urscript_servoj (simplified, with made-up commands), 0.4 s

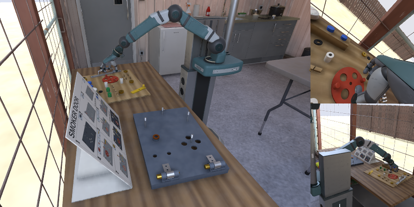R joints 108 51 73 18 -1, -146 -684 59, -1 0 -100, -29 -96 0, 25, tips 17 19 107, 16 74 108, 6 44 74. Torso joints 631. Base. Camera 1108 -793 581, -80 28 -53, 33 94 1
servoj([1.8835, 0.8922, 1.2817, 0.3208, -0.0225])
rq_move(189)
set_thumb([0.017, 0.019, 0.107])
set_index([0.016, 0.074, 0.108])
set_middle([0.006, 0.044, 0.074])
set_torso([0.631])
set_base([0.000, 0.000, 0.0000])

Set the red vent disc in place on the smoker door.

servoj([1.8771, 0.9692, 1.2779, 0.2484, -0.0178])
rq_move(190)
set_thumb([0.016, 0.019, 0.107])
